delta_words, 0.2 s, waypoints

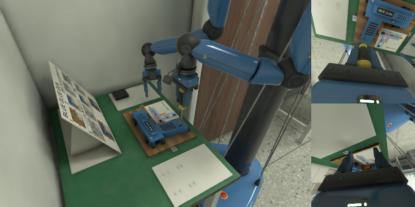R -17 605 842, 10 87 -49, 98 0 19, 60. L 100 468 603, 0 100 -1, -52 1 85, 30. Base. Camera 1432, -1 62 78, 100 1 0

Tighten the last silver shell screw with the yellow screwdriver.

L up 4 ccw 2 close 30
